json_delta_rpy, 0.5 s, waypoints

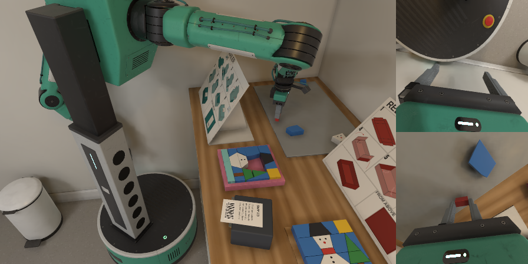R 394 -558 910, -1 0 -100, -99 -15 1, 32. L 85 241 467, -1 0 -100, -64 76 0, 110. Base. Camera -564 -813 1593, 63 45 -63, 55 -83 -5

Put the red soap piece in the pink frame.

{"right": {"position": {"x": -39.6, "y": -15.0, "z": 44.9}, "rotation": {"roll": 0.0, "pitch": 0.0, "yaw": 3.3}, "grip": 0.24}, "left": {"position": {"x": -0.2, "y": 0.2, "z": 0.0}, "rotation": {"roll": 0.0, "pitch": -0.1, "yaw": 0.0}}, "base": {"forward": 0.1, "left": 0.0, "turn_left": 0.0}}
